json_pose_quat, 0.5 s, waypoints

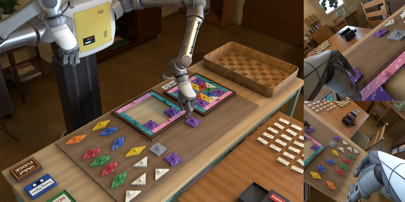R 445 -352 452, -37 0 -93, 93 0 -37, 11, tips 17 31 122, 18 70 123, 7 47 80, -10 44 71. L 646 115 53, 3 -11 -99, -98 21 -6, 10, tips 17 -32 122, 18 -70 124, 7 -46 78, -11 -44 71. Base. Camera 1460 -905 1092, -57 56 -60, 70 71 0
{"right": {"position": [0.445, -0.352, 0.452], "rotation": [0.133, -0.695, -0.693, 0.137], "gripper": 0.011, "thumb": [0.017, 0.031, 0.122], "index": [0.018, 0.070, 0.123], "middle": [0.007, 0.047, 0.080], "ring": [-0.010, 0.044, 0.071]}, "left": {"position": [0.646, 0.115, 0.053], "rotation": [0.021, 0.628, -0.776, 0.053], "gripper": 0.010, "thumb": [0.017, -0.032, 0.122], "index": [0.018, -0.070, 0.124], "middle": [0.007, -0.046, 0.078], "ring": [-0.011, -0.044, 0.071]}, "base": [0.000, 0.000, 0.000]}

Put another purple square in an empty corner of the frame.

{"right": {"gripper": 0.010, "thumb": [0.016, 0.031, 0.122], "index": [0.017, 0.070, 0.123], "middle": [0.006, 0.047, 0.081]}, "left": {"position": [0.698, 0.123, 0.040], "rotation": [0.015, 0.675, -0.737, 0.042], "index": [0.018, -0.069, 0.124], "middle": [0.007, -0.047, 0.079]}}
